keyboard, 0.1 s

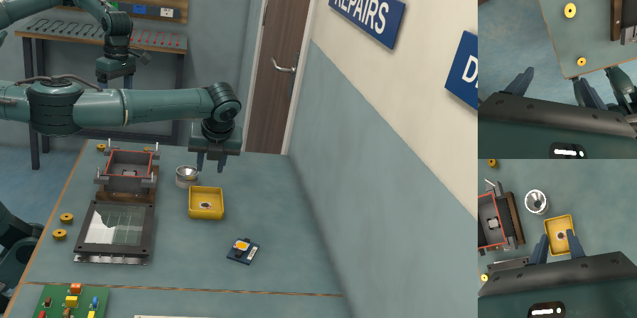R 2 512 957, -4 91 42, 100 1 8, 35. L -280 496 1253, 0 100 -1, -45 -1 -89, 88. Base. Camera 623, 6 45 89, 99 -13 0

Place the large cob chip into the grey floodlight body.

B -1 -8 0.5
